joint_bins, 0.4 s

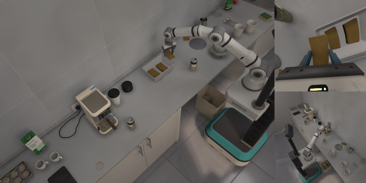R joints -20 52 57 0 71 -142, 716 242 135, -1 0 -100, 30 95 0, 58. Torso joints 543. Base. Camera -269 1291 1534, 50 -34 -80, -66 -74 -11

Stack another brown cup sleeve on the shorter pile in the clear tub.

112 162 97 129 125 93 112 128 128 128 128
